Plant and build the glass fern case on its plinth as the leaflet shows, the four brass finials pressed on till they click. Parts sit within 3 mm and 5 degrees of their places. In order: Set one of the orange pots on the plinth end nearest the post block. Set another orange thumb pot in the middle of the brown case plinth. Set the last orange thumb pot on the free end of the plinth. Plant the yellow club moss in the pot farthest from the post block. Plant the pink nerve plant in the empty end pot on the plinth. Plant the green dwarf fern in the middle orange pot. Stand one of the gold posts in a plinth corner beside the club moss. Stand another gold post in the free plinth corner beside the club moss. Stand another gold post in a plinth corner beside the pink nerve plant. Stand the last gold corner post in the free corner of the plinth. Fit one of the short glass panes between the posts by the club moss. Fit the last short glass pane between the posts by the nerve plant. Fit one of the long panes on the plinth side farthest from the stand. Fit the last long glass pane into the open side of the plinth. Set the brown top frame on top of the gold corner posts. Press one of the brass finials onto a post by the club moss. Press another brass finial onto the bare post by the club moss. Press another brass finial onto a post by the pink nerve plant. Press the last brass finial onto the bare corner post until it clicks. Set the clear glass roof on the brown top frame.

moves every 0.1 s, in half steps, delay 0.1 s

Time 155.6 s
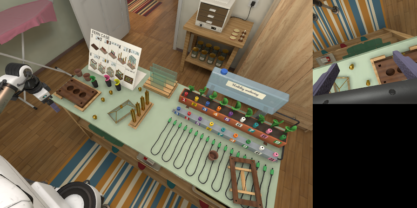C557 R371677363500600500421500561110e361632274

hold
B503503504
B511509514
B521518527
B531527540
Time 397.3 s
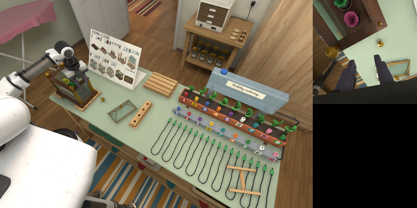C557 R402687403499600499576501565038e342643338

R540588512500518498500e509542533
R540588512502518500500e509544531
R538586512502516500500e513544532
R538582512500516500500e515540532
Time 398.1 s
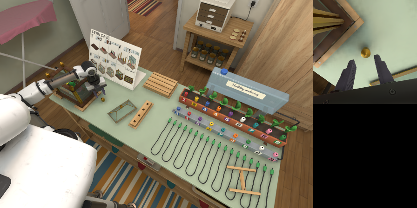C557 R416717407499600499588501548038e347658350

R500500500
hold
R500502500
R500512500
R500526500
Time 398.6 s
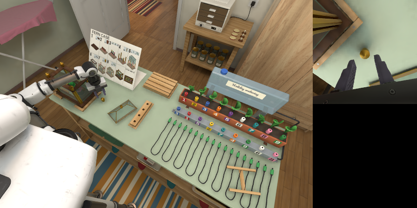C557 R416719407499600499588501547038e347658350

R500540500
R500546500
R500540500
R500530500e498510498
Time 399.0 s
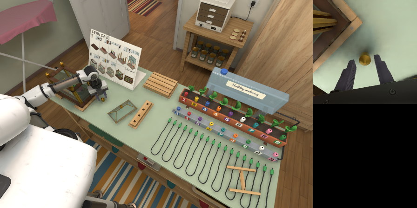C557 R416727407499600499588501547038e347663350

R500516500
hold
R500500500
hold
R500500500500500500462
hold
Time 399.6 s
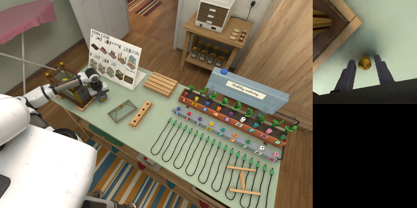C557 R416729407499600499588501547038e347664350

hold
hold
hold
hold
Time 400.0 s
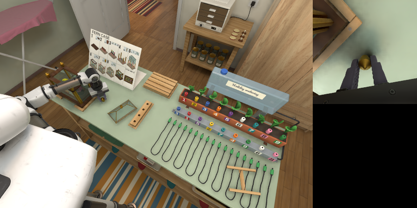C557 R416729407499600499588501547024e347664350

R500496500
R498472500
R494442503502496500500
R489420508500490500500e497456492
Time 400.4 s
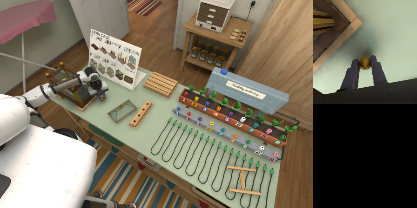C557 R416723408499600500588501548024e347661349

R482410513500486500500e499450492
R477404518500482500500e501454494
R475404520500478498500e503452493
R473408521500478500500
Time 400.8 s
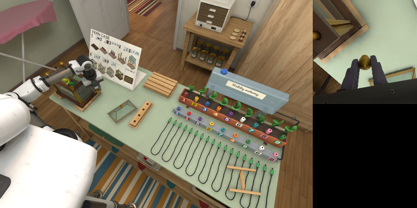C557 R411703411500600500580500559024e347651348

R473408521500478500500
R471408523500476500500e510454496
R470414525500474500500e512454498
R466436528500472500500e510466498
